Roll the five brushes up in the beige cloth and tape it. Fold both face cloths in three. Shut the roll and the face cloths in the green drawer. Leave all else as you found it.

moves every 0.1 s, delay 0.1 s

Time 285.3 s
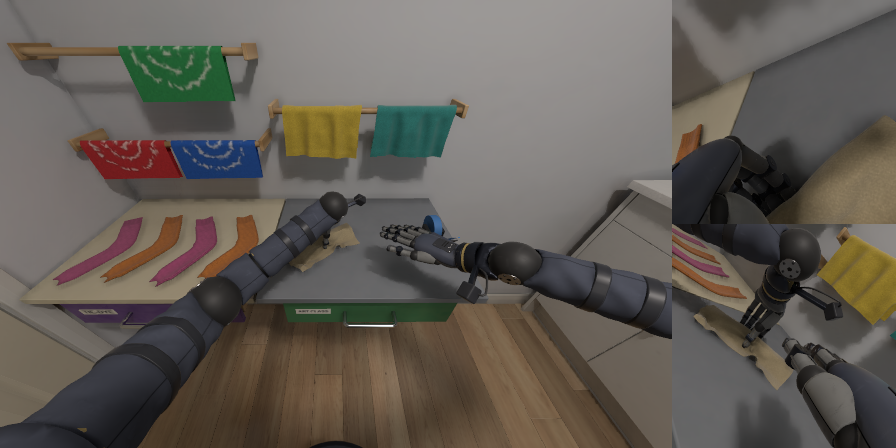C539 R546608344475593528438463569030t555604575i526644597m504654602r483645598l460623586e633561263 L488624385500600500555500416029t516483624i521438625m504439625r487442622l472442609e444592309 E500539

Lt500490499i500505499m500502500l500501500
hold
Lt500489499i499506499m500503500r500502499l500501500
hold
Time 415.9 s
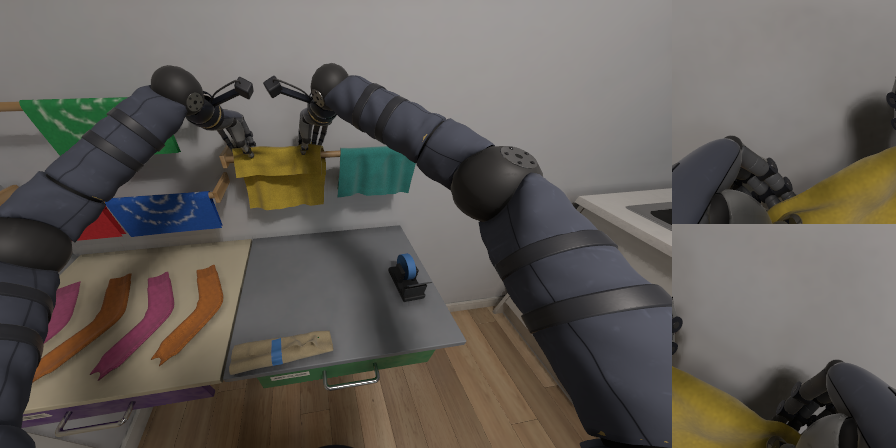C539 R479555401475595517486479597004t516540622i521558625m504560625r488560621l473557609e551535314 L444555396519595524513522403005t516462623i521443625m504440624r487440621l472443609e396552303 E500539

Rt500503499i500496499m500498499 Lt500497499
Rt500502499l500499500 Lt500498500i500502500
Rt500509497i500493498m500496499 Lt500492498i499505499m501502500
R500503502t501516494i499489496m500494498r500499500 L500503501t501485494i499509497m501504499r500502500
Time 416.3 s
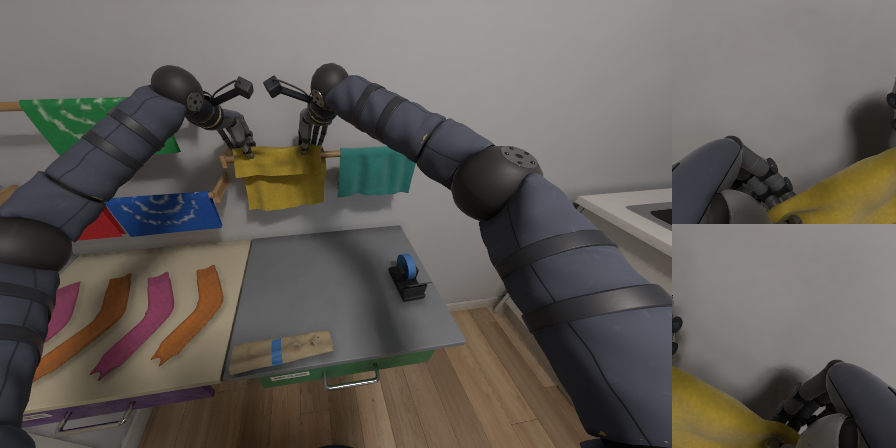C539 R479555401475595517486479597004t516539623i521558625m504560625r488560621l473556609e551535314 L444555396519595524513522403006t516462624i521443625m504441625r487440621l472444609e396552303 E500539

L500503501499500500500t502481492i499511496m500505498l500501500
R500503501r500499500
R501502501r500499500l500499500 Lr501503499
Ri500489496 L499503502
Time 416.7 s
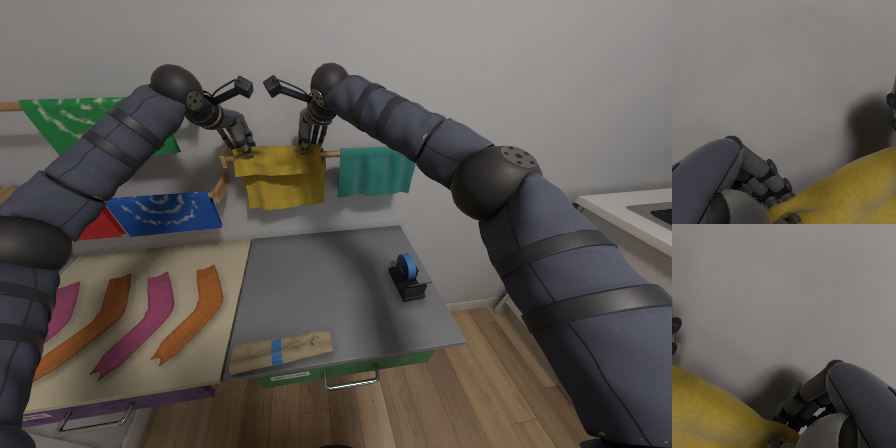C539 R479555401475595517486479597003t516540623i520558625m504559625r488559621l473556609e550535314 L444555396519595523513521403003t516461623i520443625m504442624r487441622l472445609e396552303 E500539

Rm500494498r500498500 L499502501
R501502501
R500501501 L500502501
Rt501516494r500498499
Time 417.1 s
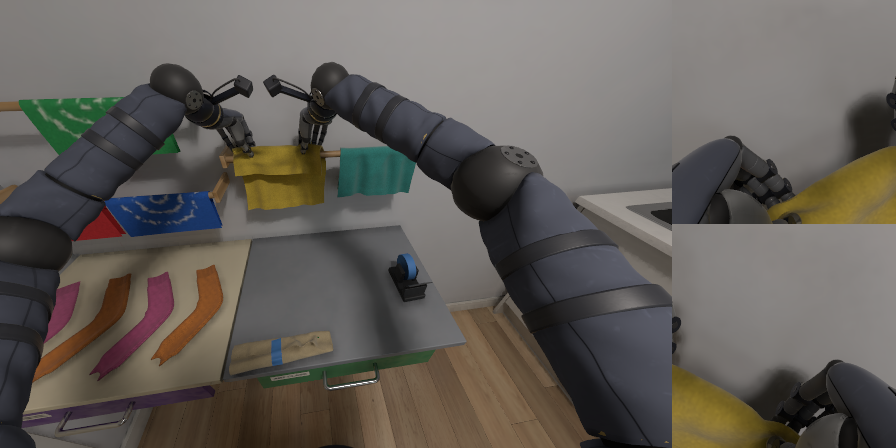C539 R479555401475595517486479597003t516540623i521558625m504558625r488558621l473555609e550535314 L444555396519595523513521403003t516461623i520443625m504442624r488442621l472445609e397552303 E500539

hold
Ri499488496
Rl500499500
Rm500494498 L499502501
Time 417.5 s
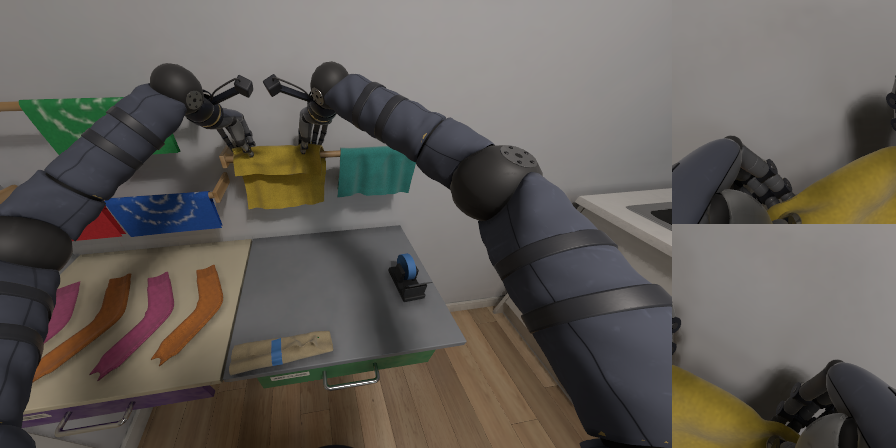C539 R479555401475595517486479597003t516541623i521558625m504558625r487558621l473555609e550535314 L444555396519595523513521403003t516460623i520443625m504442624r488442621l472445609e397552303 E500539

Rt501516493
hold
Rt501517493m501494497
hold
hold
Rl500499500
hold
hold
Ri500487496
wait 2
R501501500i499487495m500493498 L500501501
R501499500 L500499500
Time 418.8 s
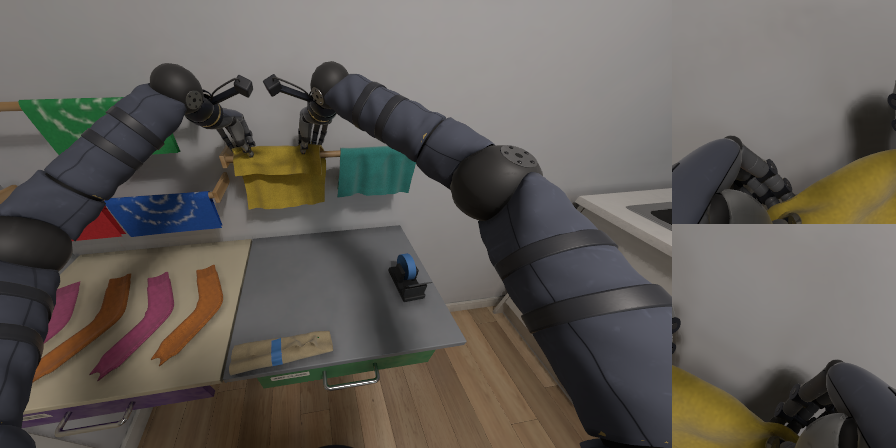C539 R479555401475595517486479597002t516540623i521557626m504558625r488557621l473553609e551534314 L444555396519595523513521403003t516460623i520443625m504442624r488442621l472445609e397552303 E500539

R500497499501501500500t501518493 L500497499501500500500m501504499
R500495498l500499500 L500495498
R501493497501500500500i499487495 L500493498501500500500
R501492497502500501500e507492499 L501491497502500500500i500512496l500501500
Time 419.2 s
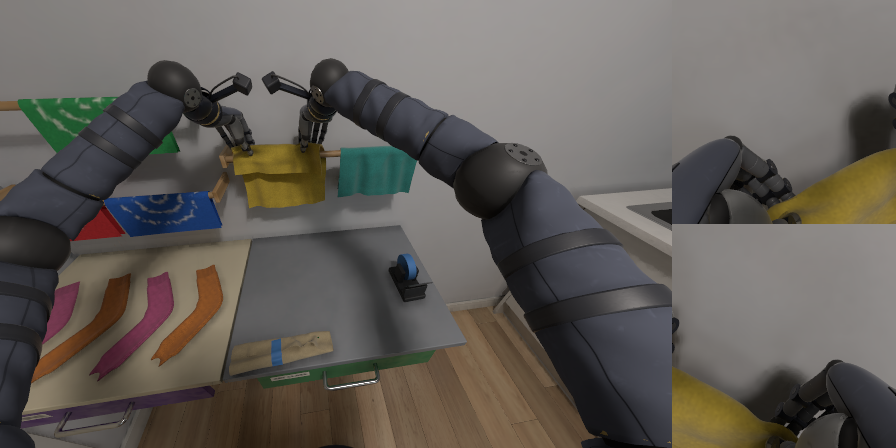C539 R479553400475595518487478597002t516540623i521557626m504557626r488557620l473553609e552533314 L444553396519595524513522403002t516460623i520443625m504443624r488443621l472445609e396551302 E500539

R501491496502500501500e508493499 L501491496502500500500
R501491495502500500500 L501491494503500500500
R501490493503500500500 L501490492504500501500t501482493
R501489491505500501500m500494497 L501489491504500501500
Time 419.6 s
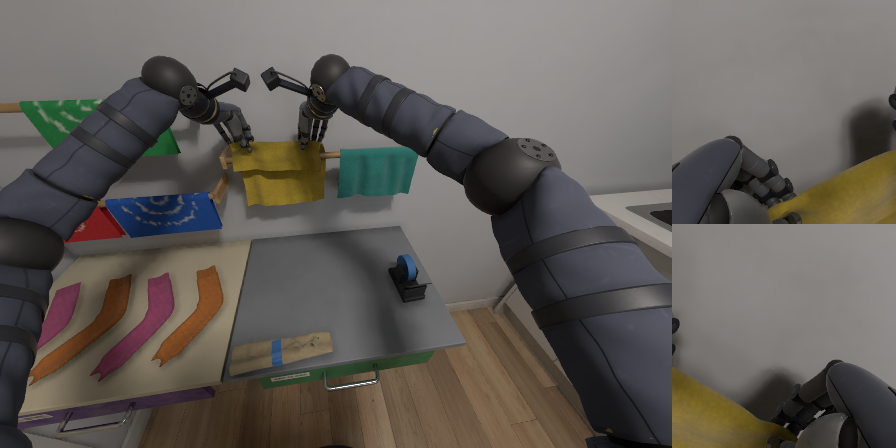C539 R480550398475594522487474596001t516540623i521557626m504557626r488557620l473552609e555532313 L445550393519594529513526404002t516460623i522443625m504443624r488443621l472445609e395551301 E500539

R502489488505500501500 L501488489505500501500
R503489487505500501500 L502488488505500501500m500504499l500501500
R502489488505500501500t501518492m501494497 L502489488505500501500t501482493
R501490490505499501500i499486495 L502491490505500500500i499513495m500504498
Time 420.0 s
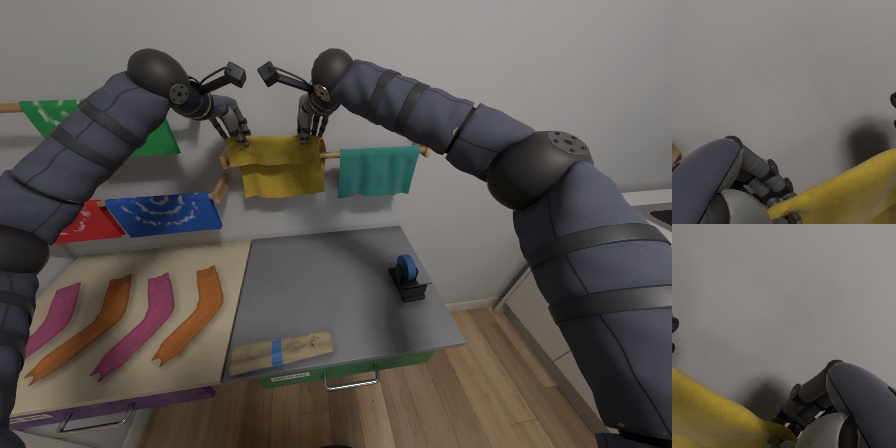C539 R480545394473592530488466593001t516541623i521557626m503556625r488557620l473552609e562530313 L445545389517592536513534407001t516460623i522443626m504444625r488443621l472446609e392551299 E500539

R501493493503499500500 L501494493503500500500m500504498
R501496496502500500500 L500496496502500500500
R501498498 L500497498
hold
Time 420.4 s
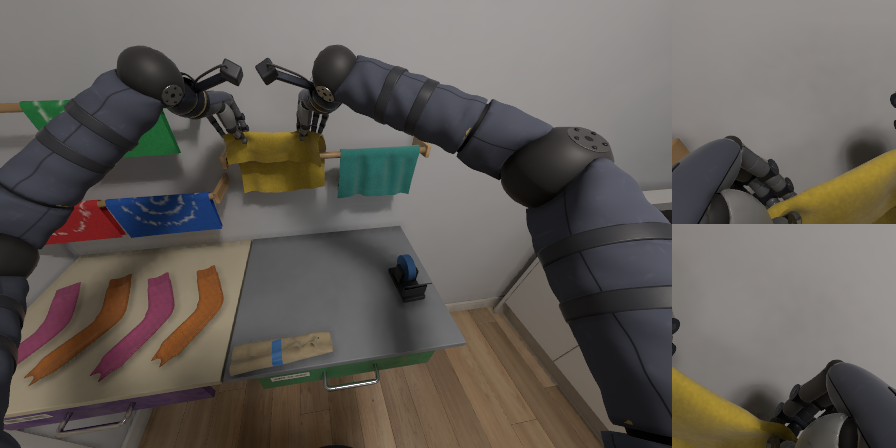C539 R481543392473590533487463592001t516541623i521557626m504556625r488557620l473552609e564529312 L445543387518590539513537408001t516459623i522443626m504444625r488443621l472446609e390551297 E500539

hold
hold
hold
hold
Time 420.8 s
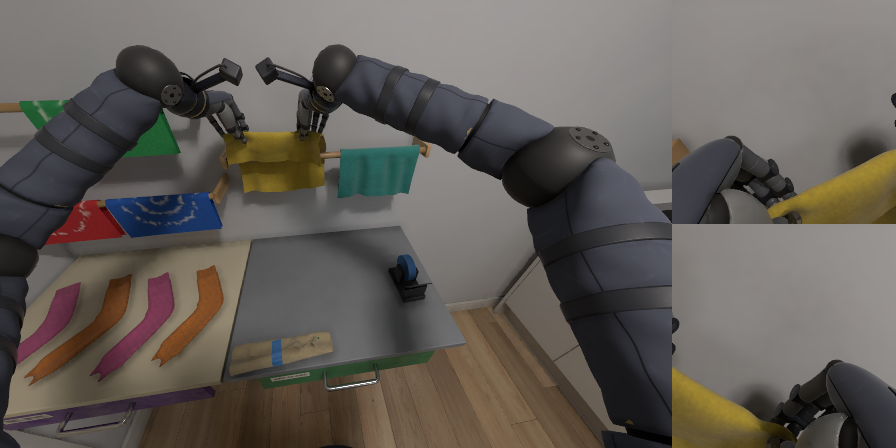C539 R481542392473590533487463592001t516541623i521557626m504556625r488557620l473552609e564529312 L445543387518590539513537408001t516459623i522443626m504444625r488443621l472446609e390551297 E500539

L501499499
hold
hold
hold
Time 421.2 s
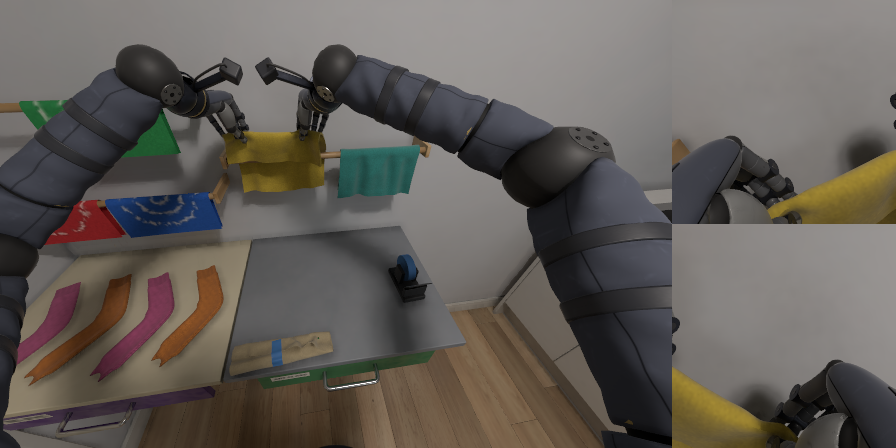C539 R481542392473590533487463592001t516541623i521557626m504556625r488557620l473552609e564529312 L446542387518590539513537408001t516459623i522443626m504444625r488443621l472446609e390551297 E500539

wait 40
R500499497 L501499497
R501498494501500500500 L501498494501500500500
R502495490 L501495489
R502494485501500500500e509492496 L502494485501500501500
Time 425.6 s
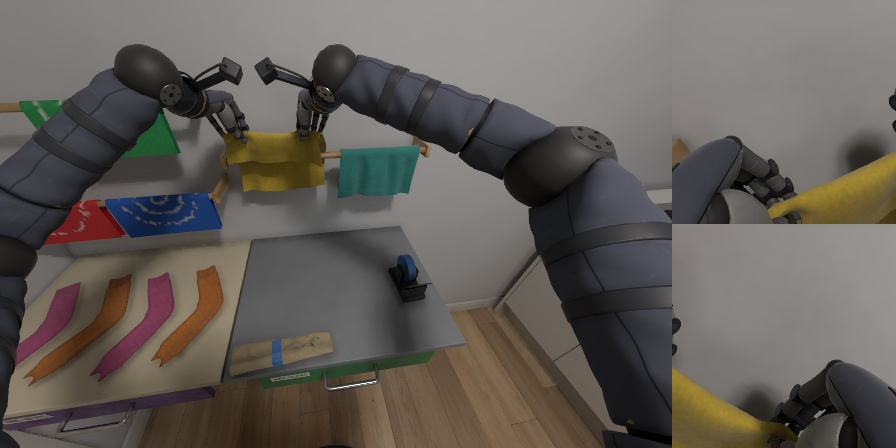C539 R481542390473590533487462592001t516541623i521557626m504556625r488557620l473552609e566528311 L446542385518590540513538408001t516459623i522443626m504443625r488443621l472446609e389551296 E500539

R503492481501500500500 L503492481501500501500
R503491478502500500500 L503491479502500500500
R503491477 L503491477
R504491477501500500500 L504492477501500500500
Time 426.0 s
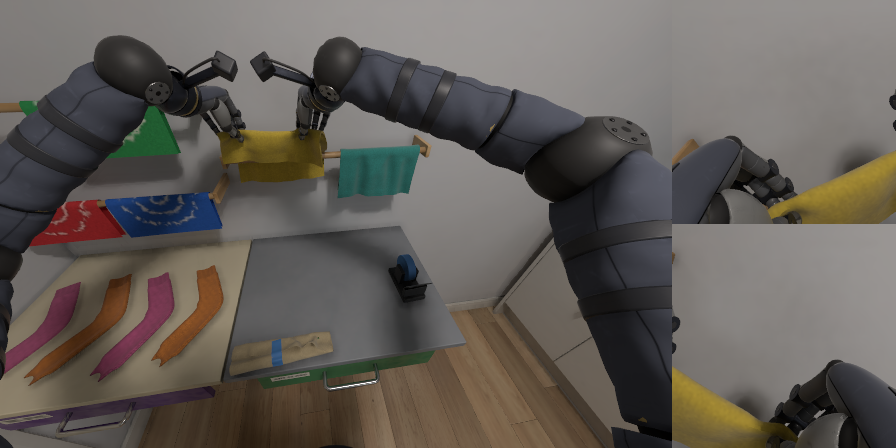C539 R482539382472589536488460591001t516541623i521557626m504556625r488557620l473552609e571525310 L447538377517589542513540409001t516459623i522443626m504443625r488443621l472446609e386550294 E500539

R504493478501500500500 L504494477
R505496478 L505496477e494494493
R506499477 L506499478
R506502477e513495494 L506502478
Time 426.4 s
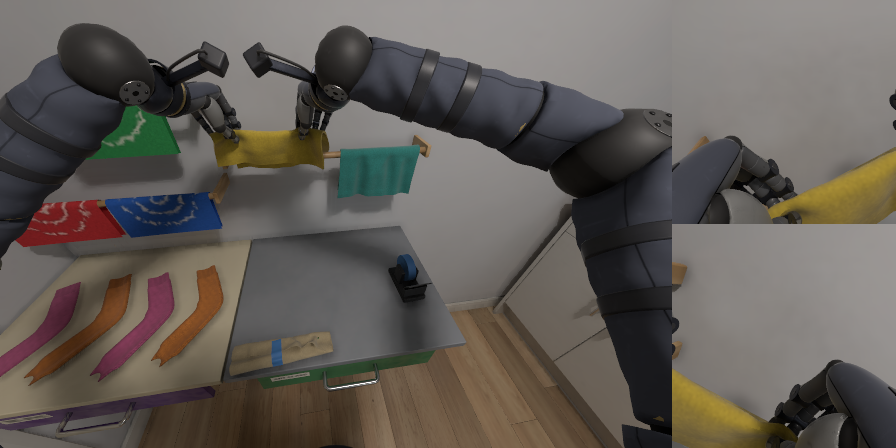C539 R484536372472589537488459590001t516541623i521557626m504556625r488557620l473552609e576523307 L449536367517589543513541410001t516459623i522442626m504443625r488443621l472446609e384548291 E500539

R506504478498500500500 L506504478499500500500
R507507478 L507506478498500500500
R508509479497500499500 L508509479497500500500
R509511481497499499500 L509511481497500500500
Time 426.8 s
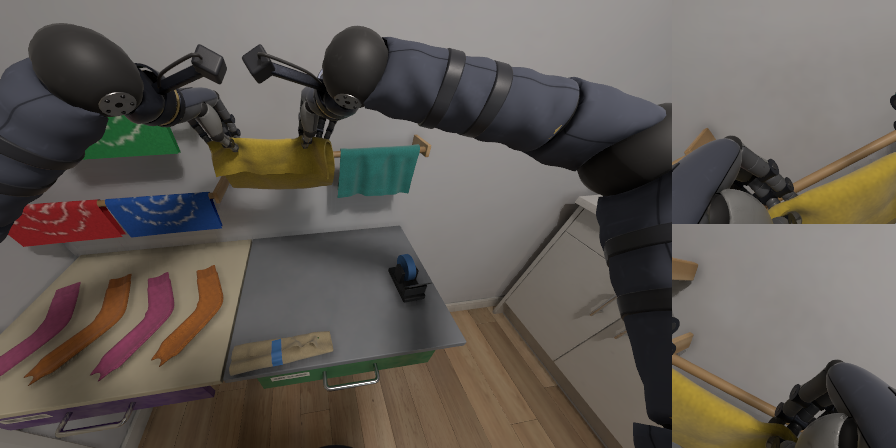C539 R487538362472589535488460591001t516541623i521557626m504556625r488557620l473552609e582522306 L452538357517589541513540409001t516459623i522442626m504444625r488443621l472446609e382548289 E500539

R511514485496499500500 L511515486496500500500
R513519489496500500500 L513519490496501499500
R515524494495500499500e515509498 L516524494495501499500
R517528498495500499500e516510497 L517527497495500500500
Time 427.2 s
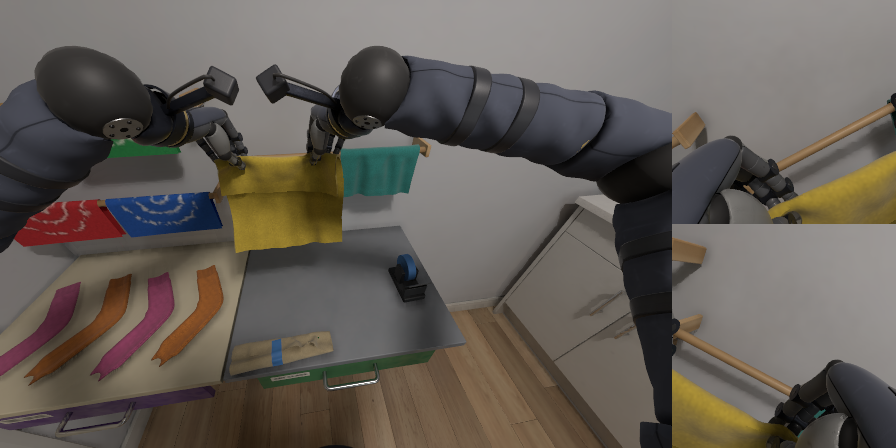C539 R491546356473591530487465593001t516541623i521557626m504556625r488557620l473552609e588525305 L457546351518591537513535407001t516459623i522443626m504444625r488443621l472446609e383550291 E500539

R518530499495500499500 L518529499495500500500
R519531499495500499500 L519530499495500499500
R518530499495500499500 L519531499495500499500
R518530500494500499500 L518530499495500499500
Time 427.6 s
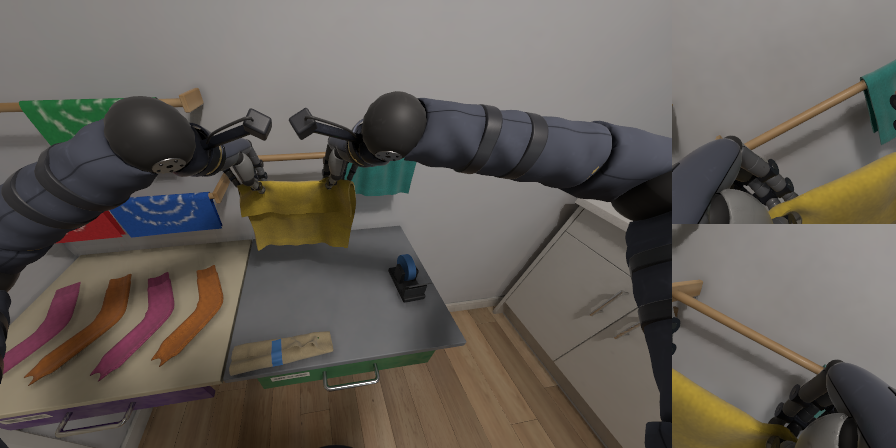C539 R499559355474594524487472595001t516541623i521557626m504556625r488557620l473552609e595532303 L464559350519594530513527405001t516459623i522443626m504444625r488443621l472446609e388555295 E500539

R517530500494500499500 L517530500495500499500e509510508
R516529500495500499500 L516529501495500500500e509510508
R516529501496500499500 L515528501496500500500e511510508
R515529502496500499500 L515529501496500499500e511511507
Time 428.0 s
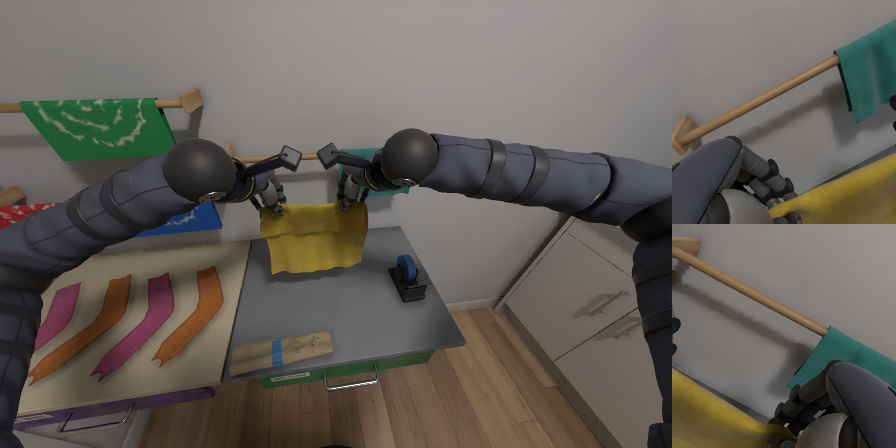C539 R507572355475595516487480597001t516540623i521557626m504556625r488557620l473552609e601539302 L472572350519596522513520403001t516460623i522443626m504444625r488443621l472446609e392560299 E500539

R514528502496500499500 L514528502496500499500
R514527502496500500500 L514528502496500499500t501482492
R514527502496500500500e509511495 L514527502496500499500
R514526503496500499500e509510495 L514526502496500500500
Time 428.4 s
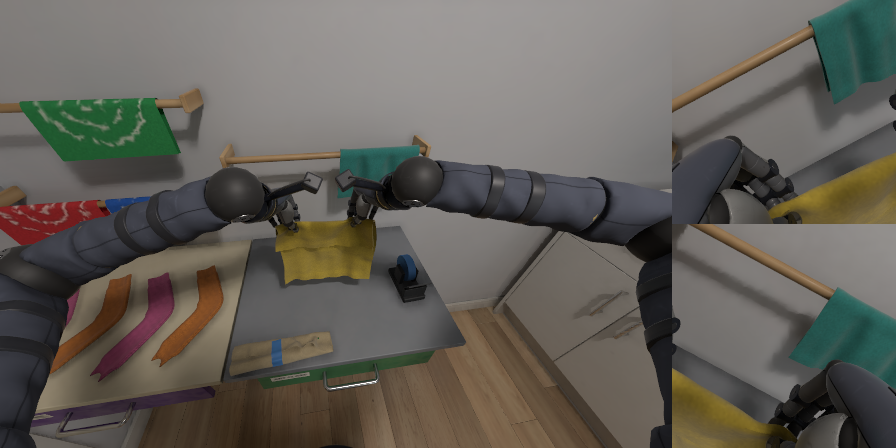C539 R513585356476596510487486598001t516540623i521557626m504556625r488557620l473552609e606545299 L478585351521596517514514402001t516460623i522443626m504444625r488443621l472446609e396566301 E500539

R512523502497500499500e507509496 L511523502497500500500
R509519502498500500500e505509497 L509518502498500499500
R506513501498500500500e503505498 L506513501
R504508500 L504509500499500500500
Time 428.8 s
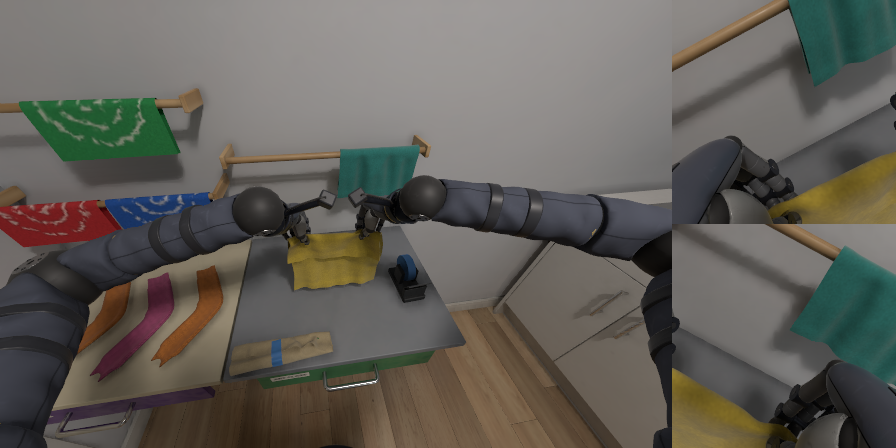C539 R518594357476597506486490599001t516540623i521557626m504556625r488557620l473552609e608548298 L483594352521597512514509401001t516460623i522443626m504444624r488443621l472446609e399570303 E500539

R502503500 L502504500
R501501500
hold
hold
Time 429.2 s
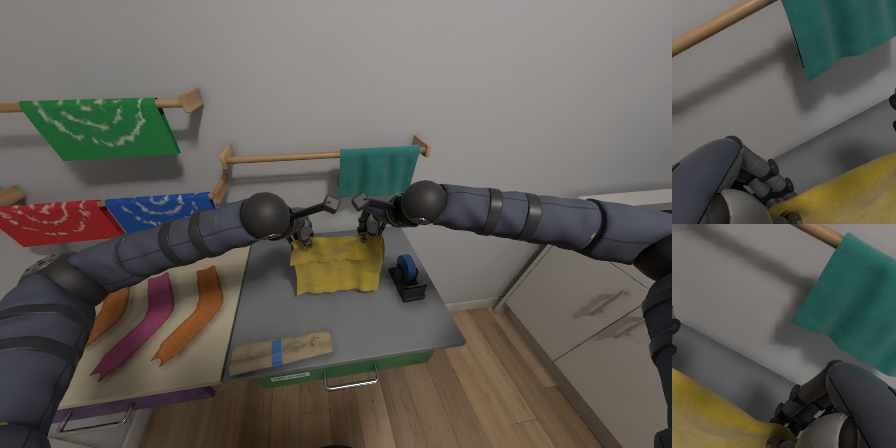C539 R518595357476597505486491599001t516540623i521557626m504556625r488557620l473552609e608549298 L484595352521597512514509401001t516460623i522443626m504444624r488443621l472446609e400570303 E500539

hold
hold
hold
hold
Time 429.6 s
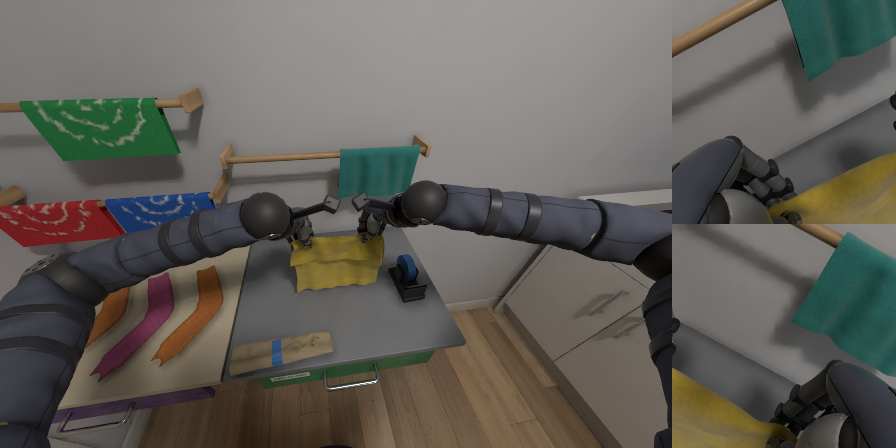C539 R519595357476597505486491599001t516540623i521557626m504556625r488557620l473552609e608549298 L484595352521597512514509401001t516460623i522443626m504444624r488443621l472446609e400570303 E500539

hold
hold
hold
hold
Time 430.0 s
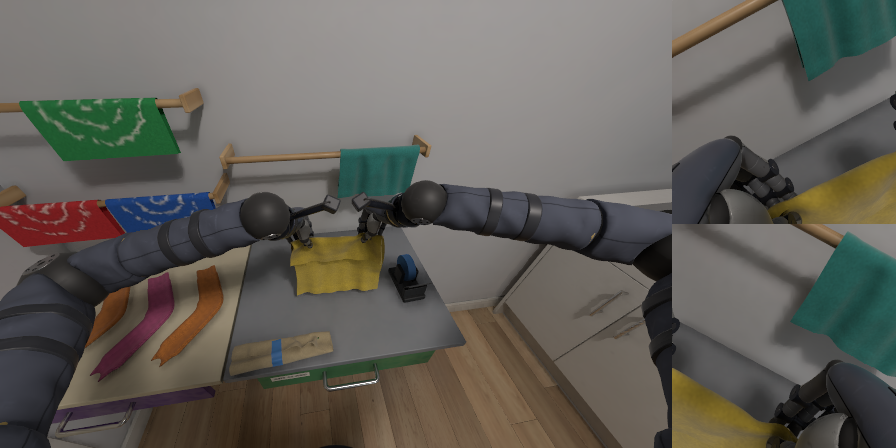C539 R519595357476597505486491599001t516540623i521557626m504556625r488557620l473552609e608549298 L484595352521597512514509401001t516460623i522443626m504444624r488443621l472446609e400570303 E500539

hold
hold
hold
hold
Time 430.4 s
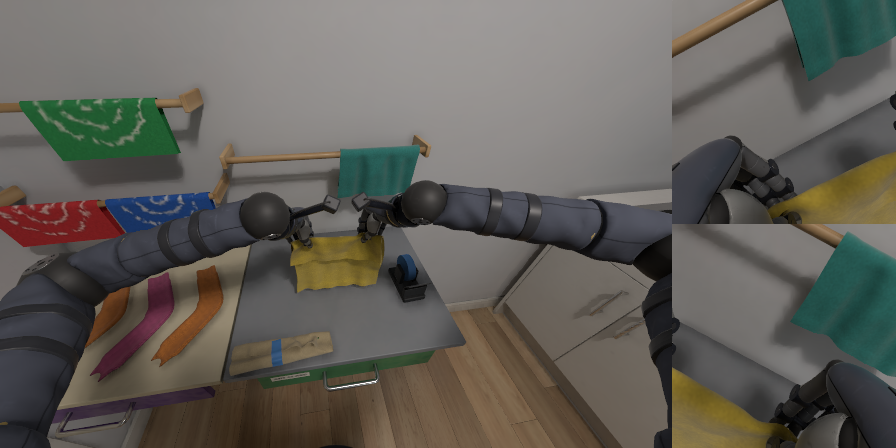C539 R518595357476597505486491599001t516540623i521557626m504556625r488557620l473552609e608549298 L484595352521597512514509401001t516460623i522443626m504444624r488443621l472446609e400570303 E500539

hold
hold
hold
hold
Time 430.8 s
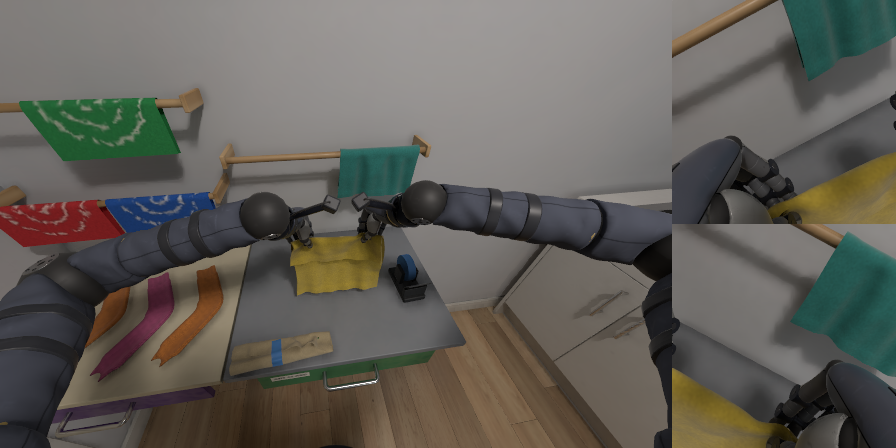C539 R518595357476597505486491599001t516540623i521557626m504556625r488557620l473552609e608549298 L484595352521597512514509401001t516460623i522443626m504444624r488443621l472446609e400570303 E500539

hold
hold
hold
hold
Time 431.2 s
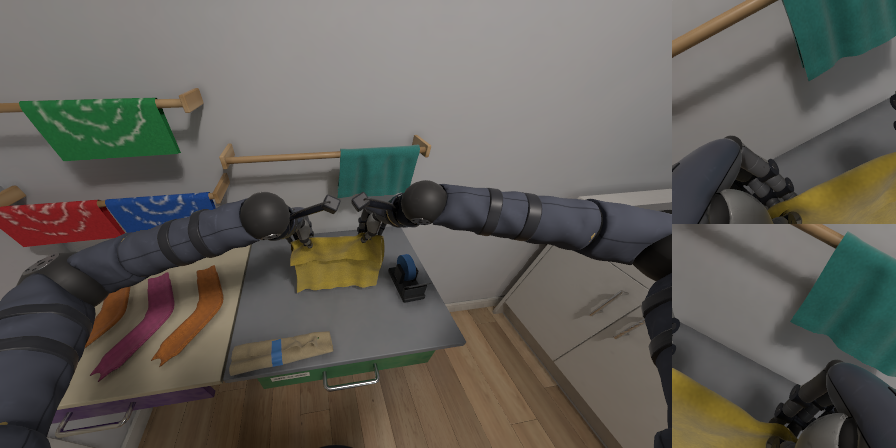C539 R518595357476597505486491599001t516540623i521557626m504556625r488557620l473552609e608549298 L484595352521597512514509401001t516460623i522443626m504444624r488443621l472446609e400570303 E500539

hold
hold
hold
hold
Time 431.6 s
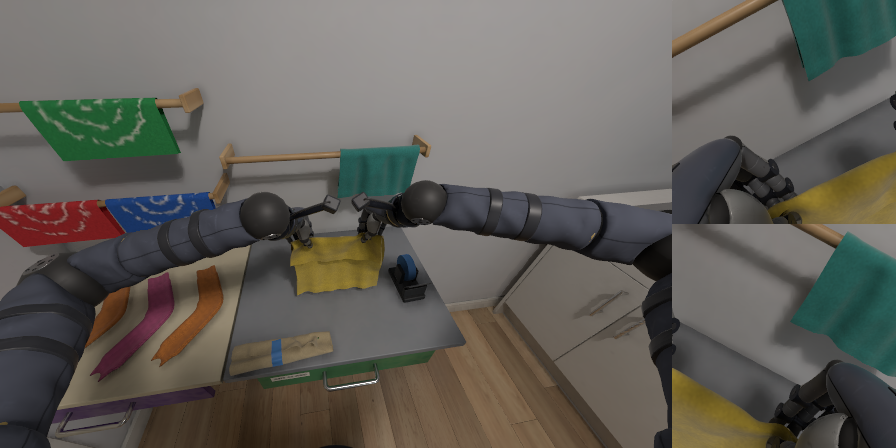C539 R518595357476597505486491599001t516540623i521557626m504556625r488557620l473552609e608549298 L484595352521597512514509401001t516460623i522443626m504444624r488443621l472446609e400570303 E500539

hold
hold
hold
hold
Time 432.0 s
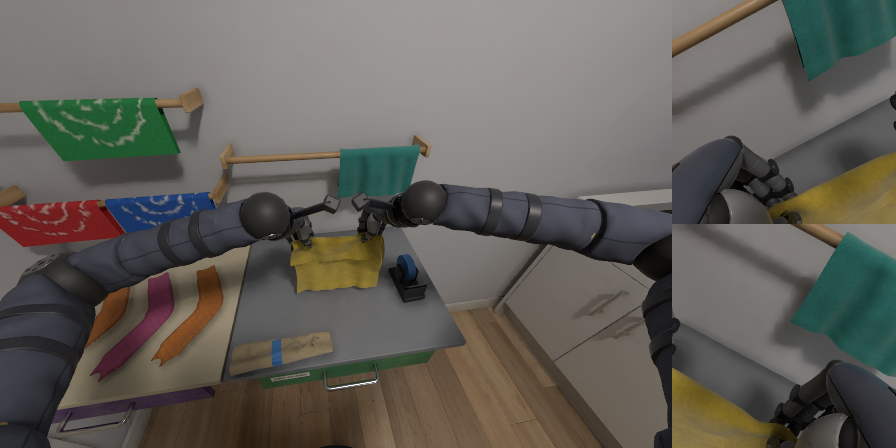C539 R518595357476597505486491599001t516540623i521557626m504556625r488557620l473552609e608549298 L484595352521597512514509401001t516460623i522443626m504444624r488443621l472446609e400570303 E500539

hold
hold
hold
hold
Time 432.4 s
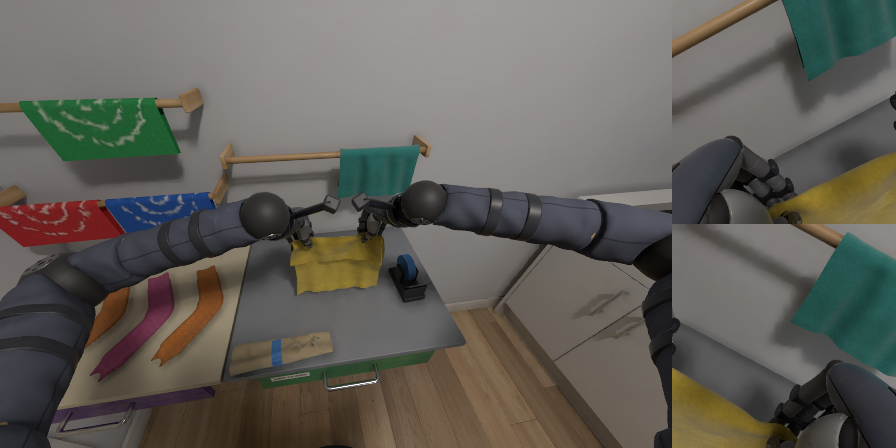C539 R519595357476597505486491599001t516540623i521557626m504556625r488557620l473552609e608549298 L484595352521597512514509401001t516460623i522443626m504444624r488443621l472446609e400570303 E500539

hold
hold
hold
hold
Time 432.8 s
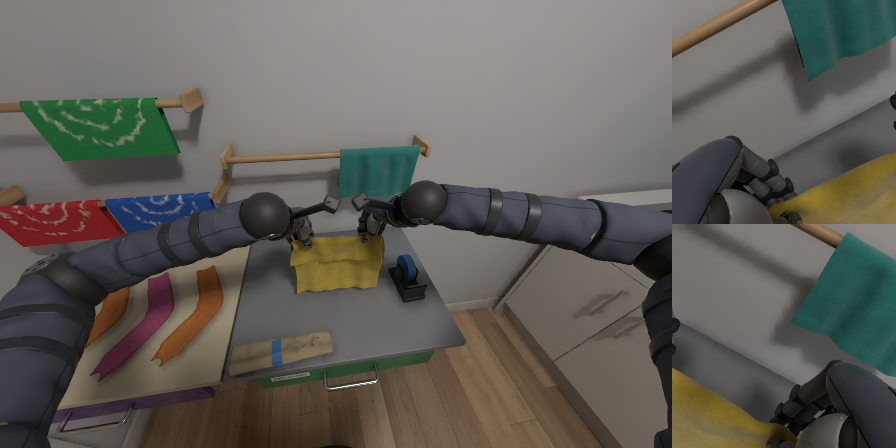C539 R519595357476597505486491599001t516540623i521557626m504556625r488557620l473552609e608549298 L484595352521597512514509401001t516460623i522443626m504444624r488443621l472446609e400570303 E500539

hold
hold
hold
hold
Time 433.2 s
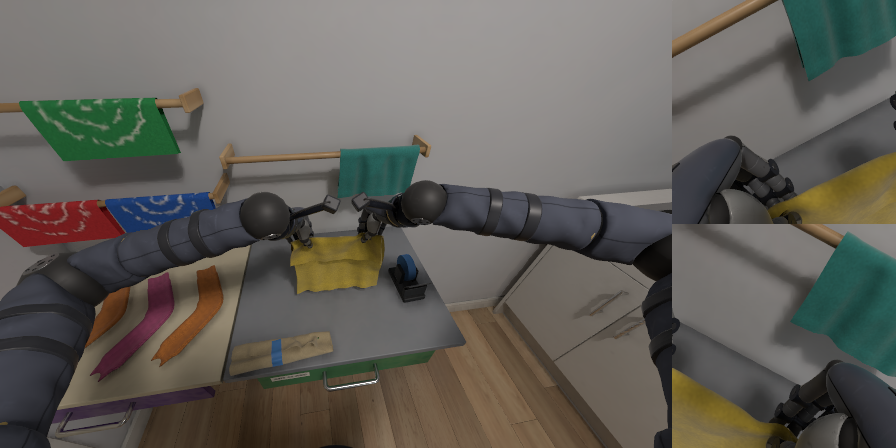C539 R518595357476597505486491599001t516540623i521557626m504556625r488557620l473552609e608549298 L484595352521597512514509401001t516460623i522443626m504444624r488443621l472446609e400570303 E500539

hold
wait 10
R499501502 L500500502
R499501505499500500500 L499501504499500500500
R499502508498500500500 L498503508498500500500
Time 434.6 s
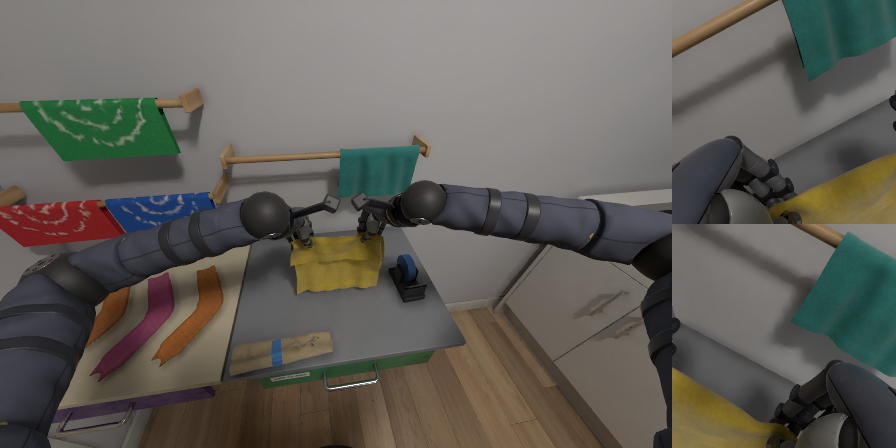C539 R518596358476597505487492599001t516540623i521557626m504556625r488557620l473552609e608549298 L484595353521597511514508401001t516460623i522443626m504444624r488443621l472446609e400570303 E500539

R498503512498500499500 L498504512498500499500
R498505514498500499500 L498504514498500499500
R498505515498500500500 L498505515497500500500
R498506514498500500500 L498506514497500500500
